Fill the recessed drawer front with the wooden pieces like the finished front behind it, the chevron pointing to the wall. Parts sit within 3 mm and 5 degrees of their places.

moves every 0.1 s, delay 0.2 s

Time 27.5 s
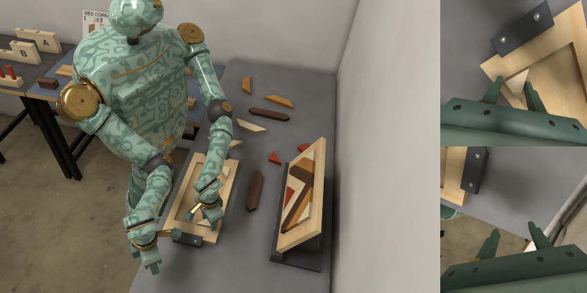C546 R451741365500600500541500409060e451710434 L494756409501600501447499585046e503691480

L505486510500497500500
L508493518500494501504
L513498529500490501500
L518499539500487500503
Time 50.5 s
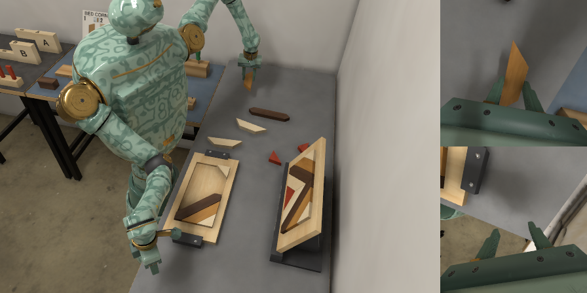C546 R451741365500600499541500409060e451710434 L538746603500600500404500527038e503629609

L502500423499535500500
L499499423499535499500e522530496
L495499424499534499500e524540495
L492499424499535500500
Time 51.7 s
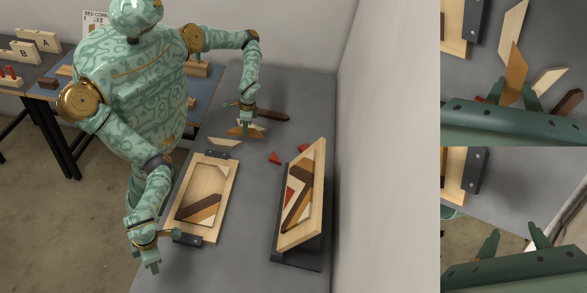C546 R451741365500600499541500409060e451710434 L526746507500600500526500597038e535689574

L461502438499532500500
L463504446499529500500
L468505457499524500500
L474506467499518500500
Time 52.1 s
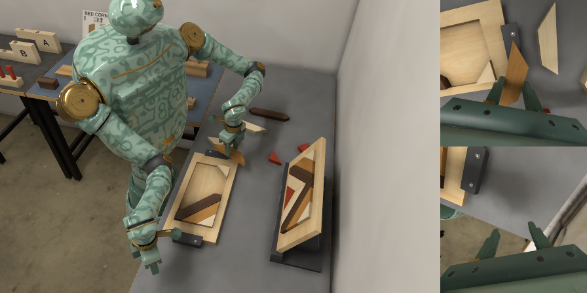C546 R451741365500600500541500409060e451710434 L510747478500600501570499572038e536701541

L482505478499512500500
L489503487499507501500
L495502495
L498502499
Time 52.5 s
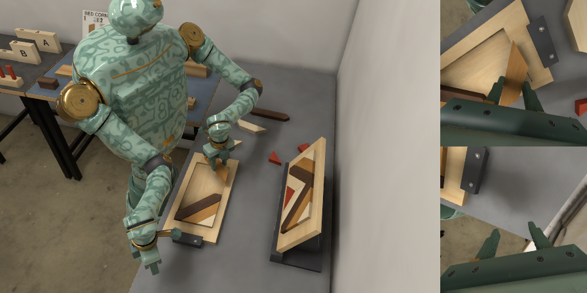C546 R451741365500600500541500409060e451710434 L500750465501600500585499552038e532704528

hold
hold
hold
hold
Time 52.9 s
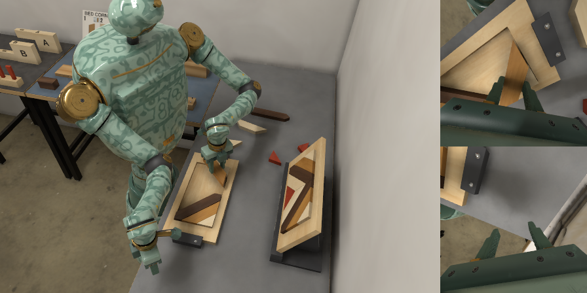C546 R451741365500600500541500409060e451710434 L500750464500600500586500551038e532704528

hold
L500504500504500495500
L499509500508500491500
L498511499507500491500
L498511499505500492500
L499507500503500495500
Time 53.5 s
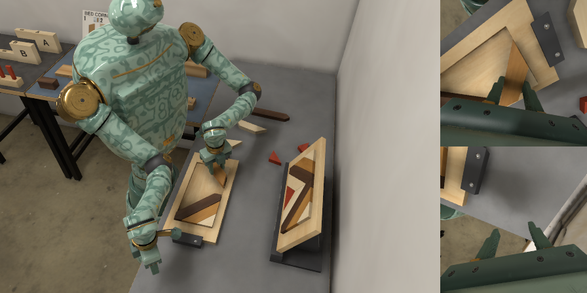C546 R451741365500600500541500409060e451710434 L499754464510599508585488551038e531703522

L500503500501500498510
L500501500500500500505
hold
L499500501
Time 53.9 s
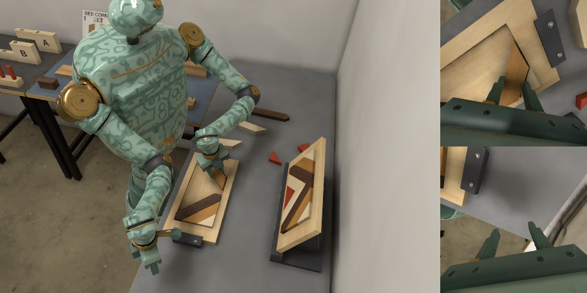C546 R451741365500600500541500409060e451710434 L499756464514598511585482550038e530703519

hold
hold
hold
L503499502
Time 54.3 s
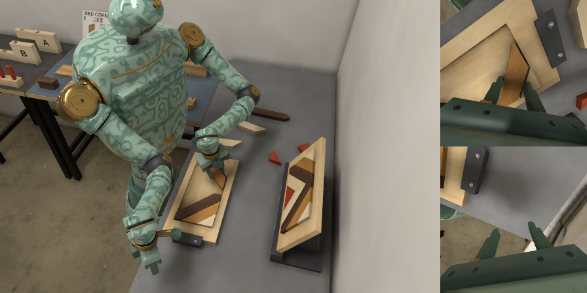C546 R451741365500600500541500409060e451710434 L499756464514598511585483550043e530703519

L506499504
L505500503
hold
hold
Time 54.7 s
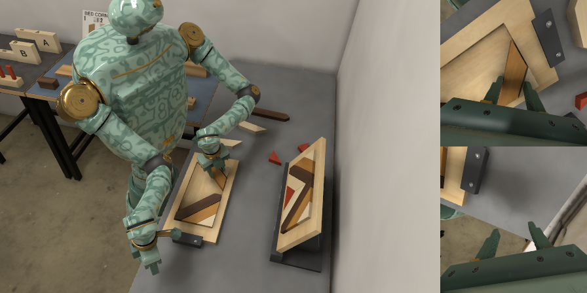C546 R451741365500600500541500409060e451710434 L501756465514598511585483550044e530703521

hold
L500499500
L499497500
L499494500
L499491501500499500504
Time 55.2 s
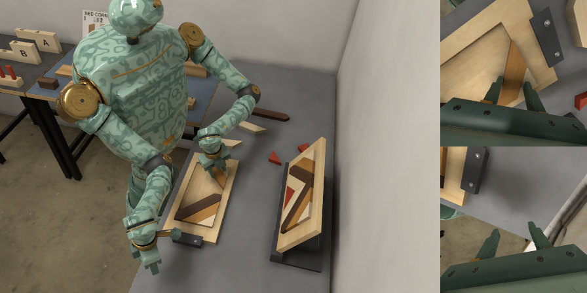C546 R451741365500600500541500409060e451710434 L501756465514598511585483550044e530703521

L501486503500496500500
L502484506500492500505e508489501
L504489511500485500500e509491507
L507495516500478501504e510493514
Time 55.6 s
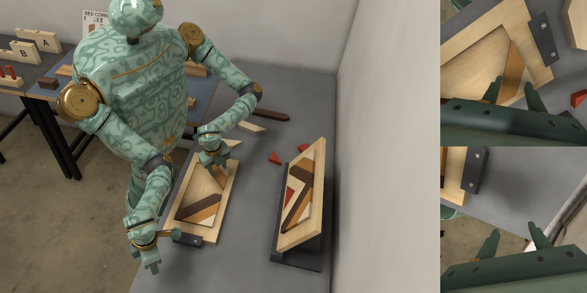C546 R451741365500600500541500409060e451710434 L501751466514598511582483554052e533699520

L509498521499471501500e511493521
L511499525499464501504e512492528
L513499529498457501500e511492536
L514500532498453501500e510492543
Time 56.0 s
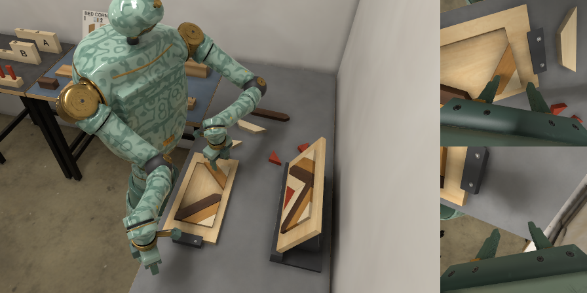C546 R451741365500600500541500409060e451710434 L504749473508599513557484581060e538696529

L514500533498452501500e507491546
L515500532498452500500e504490547
L515500532498451500500e500489548
L515500532499451499500e498487549
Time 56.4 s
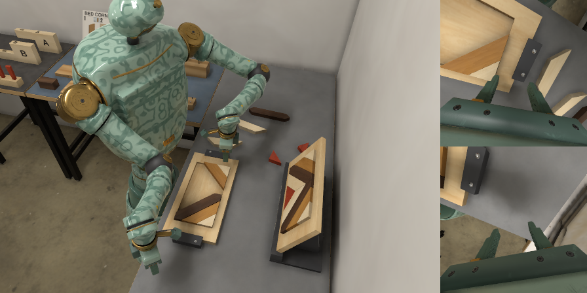C546 R451741365500600500541500409060e451710434 L510749487498599511491489599060e541692549

L516500532499451499500e494485547
L516500532499451499500
L516499532499452498500
L517499532500452498500
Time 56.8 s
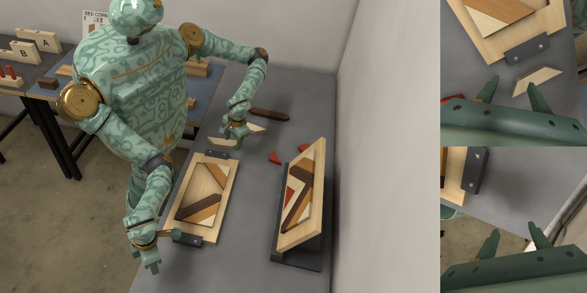C546 R451741365500600500541500409060e451710434 L517749501493600505426492566060e539685570

L517500532500451498500
L517500532500451498500
L516500532501452498500
L516501532501453499500
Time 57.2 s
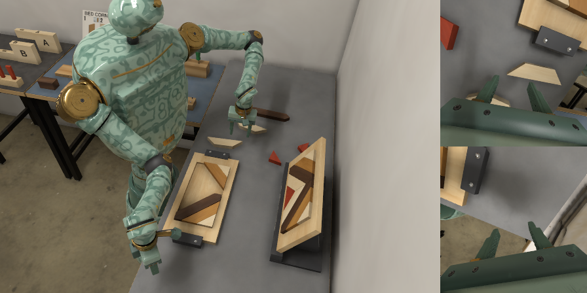C546 R451741365500600500541500409060e451710434 L525749515496600499400495498060e533675587

L516503529501457499500
L514504526502462499500
L510505521502469499500
L508505517501476499500
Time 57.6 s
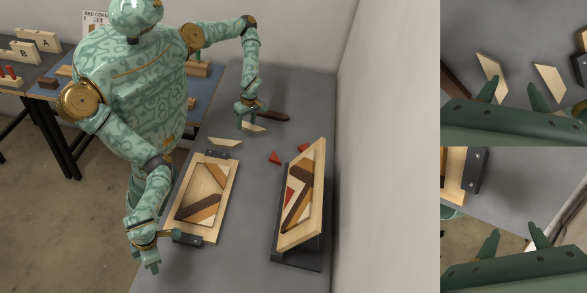C546 R451741365500600500541500409060e451710434 L532750529499600498424498436060e528666596

L506505512501484500500
L503503507500491500500
L501502503500496500500
hold
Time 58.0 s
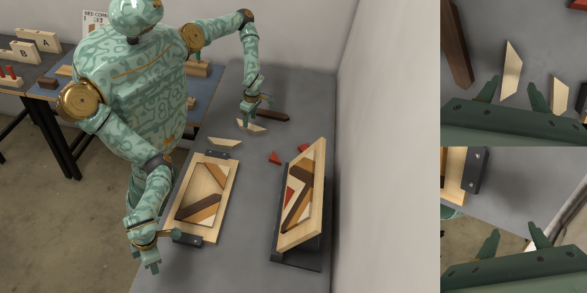C546 R451741365500600500541500409060e451710434 L535752535500600500448500414060e526663599

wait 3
L500500500
hold
hold
L500506500500500500495
L500512500500500500489
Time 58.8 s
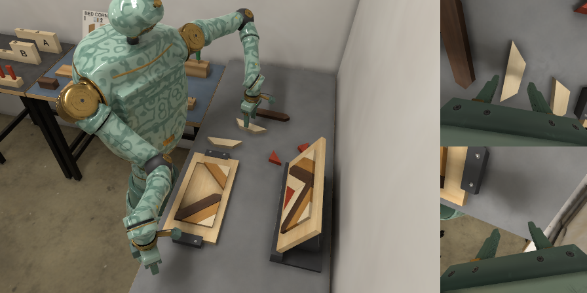C546 R451741365500600500541500409060e451710434 L535752536500600500450500413060e526664599

L500514500
L500512500
L500508500
L500503500500500500484
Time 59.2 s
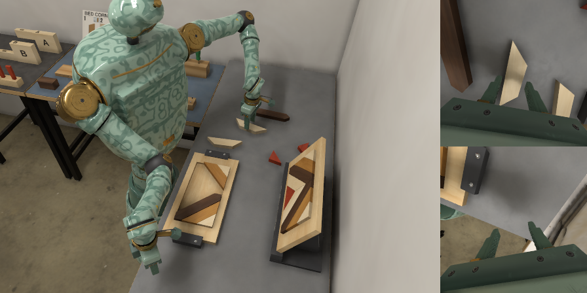C546 R451741365500600500541500409060e451710434 L536758536500600500450500413049e527667597

hold
L500500500
hold
L500499500500500500493
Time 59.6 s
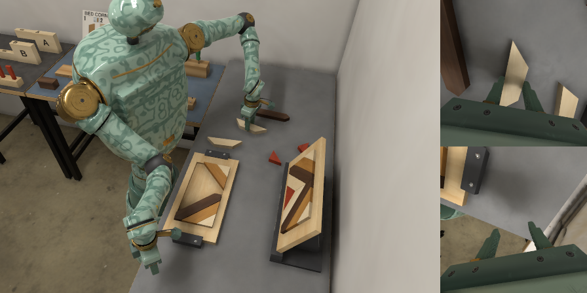C546 R451741365500600500541500409060e451710434 L536759536500600500450500413039e527667597

L499492500500500500504
L499484500
L499476498500501500500
L498471494500503500500
L494477484500509500500
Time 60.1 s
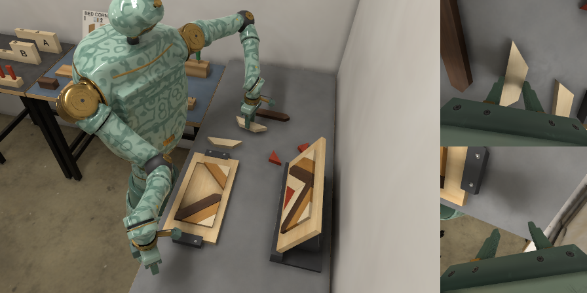C546 R451741365500600500541500409060e451710434 L535753535500600500449500414038e526664598

L489487472500516500500
L483494458500523500500
L477498446500530499500e525541456
L473500438500534499500e526544442
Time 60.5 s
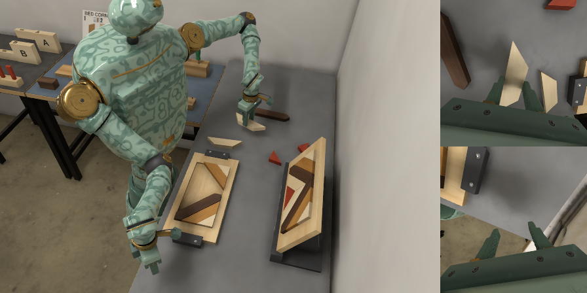C546 R451741365500600500541500409060e451710434 L530746520500600500427500432038e530670592

L470499434500537500500e523541431
L467499434500538500500
L465500435499538500500
L464499436499538500500
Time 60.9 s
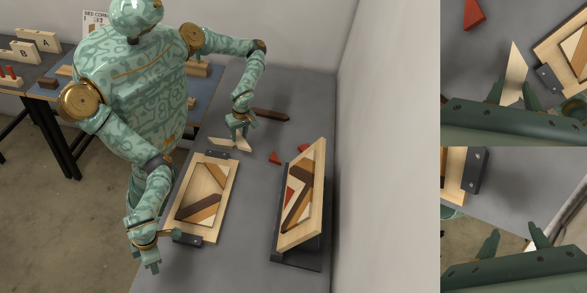C546 R451741365500600499541500409060e451711434 L518746495500600501403500474038e540688564

L463499437499538500500
L461500438499538500500
L459501439499537500500e477513430
L458502440499537500500e469514434
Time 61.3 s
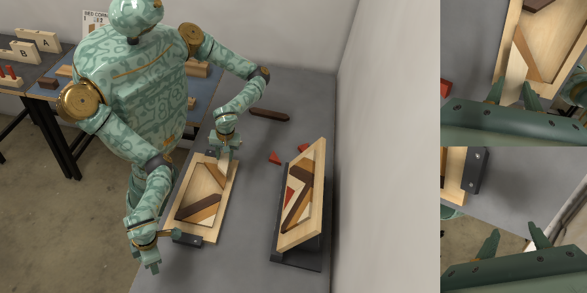C546 R451741365500600500541500409060e451711434 L503746468500600501405500531038e538695530

L459504444499535500500e465512442
L463506451499531500500e464509453
L469506461498525501500e468507465
L479505474498517501500e477506479
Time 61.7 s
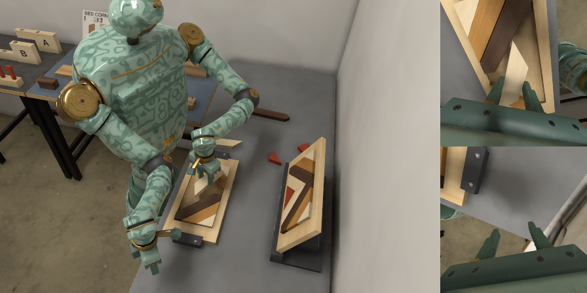C546 R451741365500600500541500409060e451711434 L486748443501600501434500575038e524699503

L488504485499510500500e485504488
L495502494
L498501499
hold
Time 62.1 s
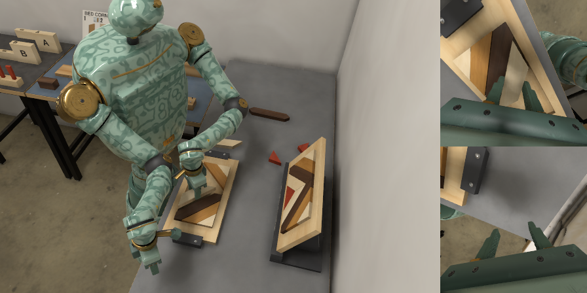C546 R451741365500600500541500409060e451710434 L479750435501600500449500586038e516701496

L500500500500500501500
L500500500
L500500501500500500500
hold
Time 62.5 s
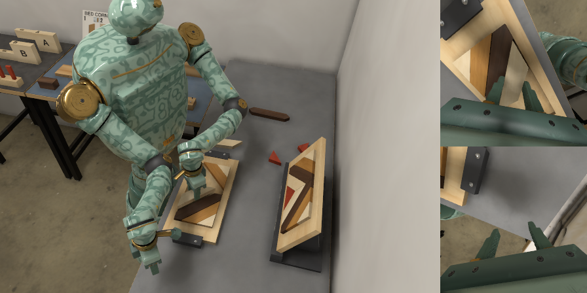C546 R451741365500600500541500409060e451711434 L479750435500600500449500586038e516701496

hold
hold
L499503500
L499507501501501500500
L499510501
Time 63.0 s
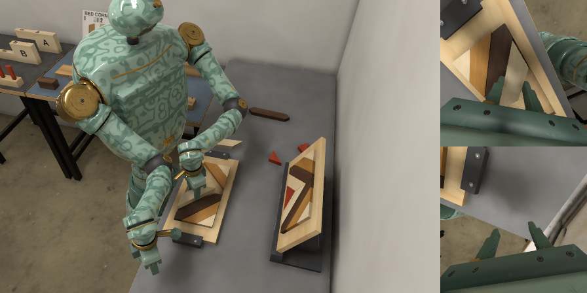C546 R451741365500600500541500409060e451711434 L479751435500600500449500586038e516701497

L499511501
L499508500
L500503500
L499501498
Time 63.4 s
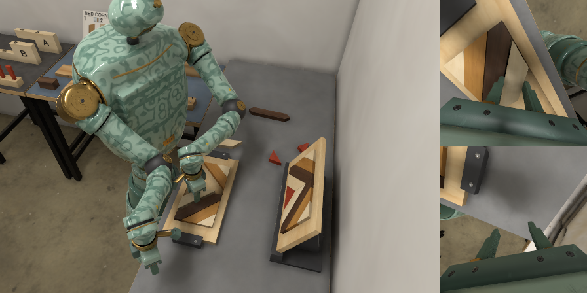C546 R451741365500600500541500409060e451711434 L479755436500600501449499586038e514703497

L498500497
L498499497
L498499499500500500510
L499499500500500500505
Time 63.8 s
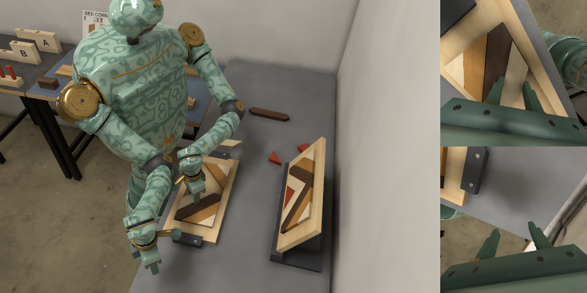C546 R451741365500600500541500409060e451711434 L478756434500600501449499586038e514703496

hold
hold
hold
hold
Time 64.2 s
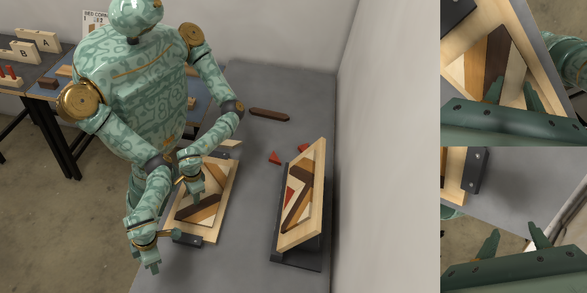C546 R451741365500600500541500409060e451711434 L478755434500600501449499586043e514703496

L500496501
L501492502500499500504
L506487505
L513485511500498500507
L525489521500495500500
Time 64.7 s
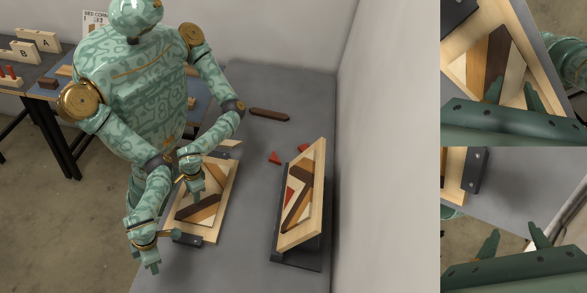C546 R451741365500600500541500409060e451711434 L480751436500600501448499586052e516702497

L536495529500493500504e528500534
L548499538500492500500e531501547
L557500544500491500504e532498556
L562500546500489500500e529494561
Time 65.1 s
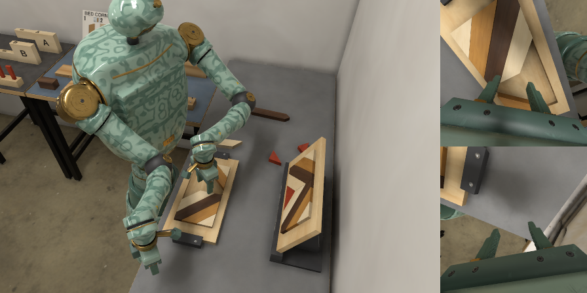C546 R451741365500600500541500409060e451711434 L495749447500600500441500580056e528701511

L564500545501489500500e522492561
L566500544501489500500e516490559
L567500544500489500500e512488555
L568500542500489500500e508487548
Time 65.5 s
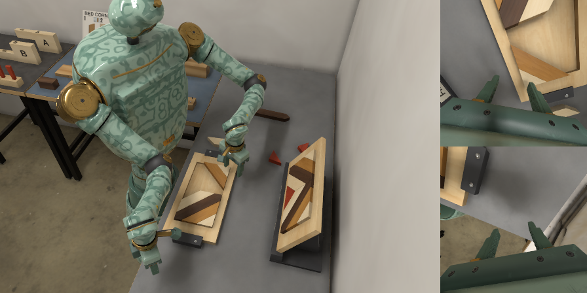C546 R451741365500600500541500409060e451710434 L522749467500600500428500570060e538697537

L569500540501489500500e504487540
L569500538500489499500
L569501537500489499500
L569502535500489499500
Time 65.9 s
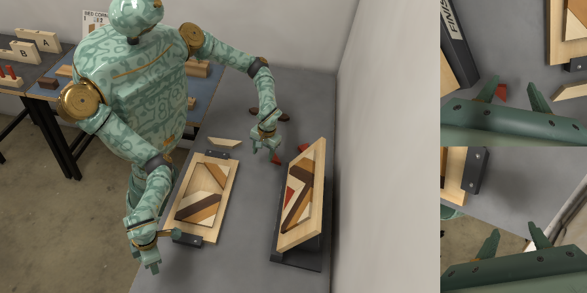C546 R451741365500600500541500409060e451710434 L556749487499600500417500555060e540692556

L567504532500490499500
L557505527500492499500
L545505521500493499500
L531505513501495499500
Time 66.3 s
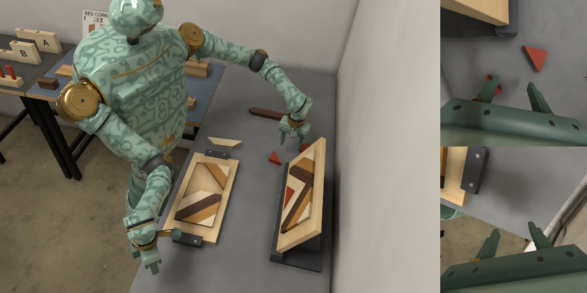C546 R451741365500600500541500409060e451711434 L581751499499600500410499544060e541689559

L518504506501497499500
L508502502
hold
hold
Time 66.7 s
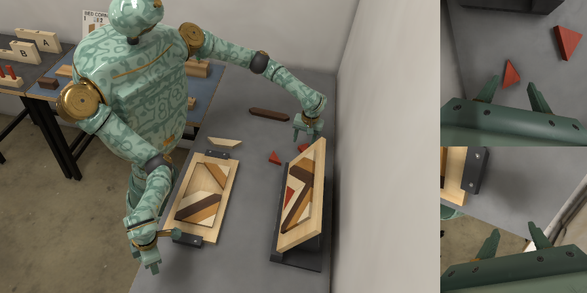C546 R451741365500600500541500409060e451711434 L590752503499600500408499539060e542689556

hold
hold
hold
L500500500
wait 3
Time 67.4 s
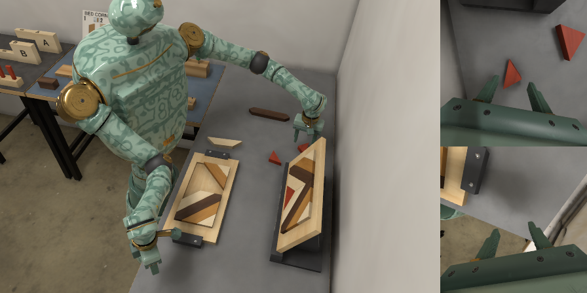C546 R451741365500600500541500409060e451711434 L590752503500600500408500539060e542689556

L499506500499500500496
L499512499499500500489
L499514499
L500513500
L499509500
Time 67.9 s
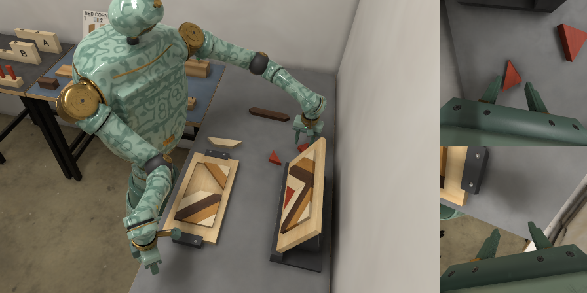C546 R451741365500600500541500409060e451711434 L590756503500600500408500539049e541690555

L499503500500500500485
L500500501
hold
hold
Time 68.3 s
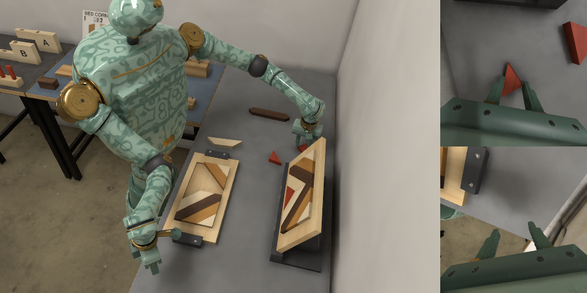C546 R451741365500600500541500409060e451711434 L590759503500600500408500539038e541691554

R499500500 L500498500500500499494
R494500498500502500500 L500492500
R487499495500504500500 L499484500
R476499490500507500500 L497475499
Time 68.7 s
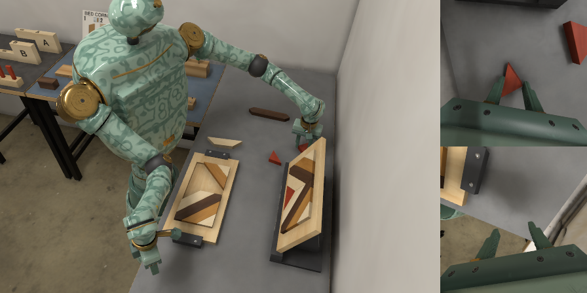C546 R450741365500600500539500408060e451711434 L590757503501600500408501539038e541691555

R464500485500511500500 L493471499
R454500481500514500500 L484477496501502501500
R448500478500516500500e491497471 L473487491501504501500
R452500479500515500500e493493472 L459495485500506500500
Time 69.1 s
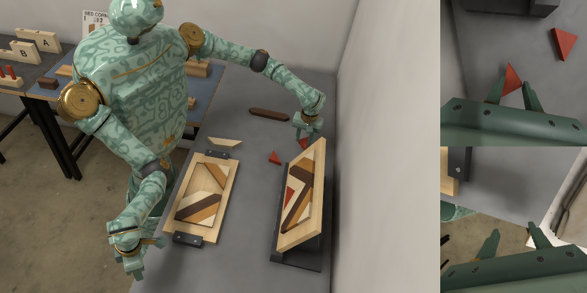C546 R436741359500600500526500403060e448711426 L587747502501600500409501540038e542687559

R461500483500513501500e495492476 L447498481500508501500
R472500489500509501500e497493483 L438499477500509501500
R483500493499505500500e498495490 L432500473500510501500
R492499497 L430501471500511501500
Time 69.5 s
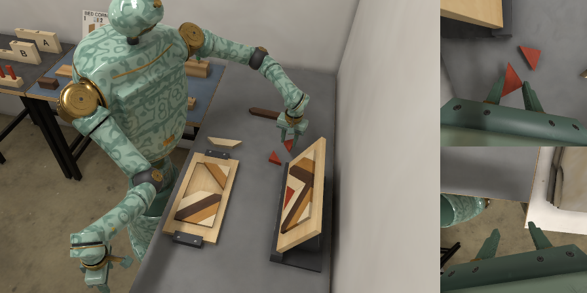C546 R418741351500600500506500400060e445708415 L565746494501600500413501550038e541688562

R497499499500501501500 L430501470500511501500
L430500468500511501500
R500500500500500500500 L431499466500510501500
L432499464500510501500
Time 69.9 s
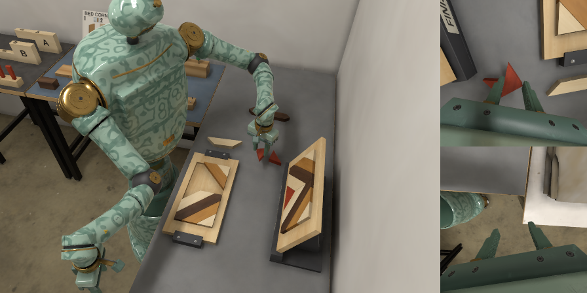C546 R416741350500600500504500400060e445707414 L536746481501600500423501563038e540692553

L434499464500511501500e491515447
L434500463500511500500e486514443
L436501463500510500500e481510441
L438502462499510500500e475509442
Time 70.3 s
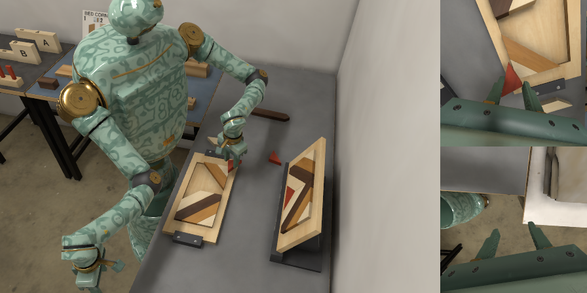C546 R416741350500600500504500400060e445707414 L506746465501600500434500575038e537698530

L442504463499509501500e470509447
L452505468499508501500e469508457
L462505474499506500500e472507468
L474505483499504500500
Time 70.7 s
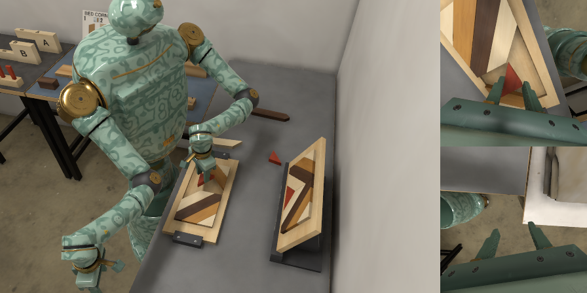C546 R416741350500600500504500400060e445707414 L482748449500600500445500583038e524701506

L485504490500503501500
L494502495
L498501499
hold
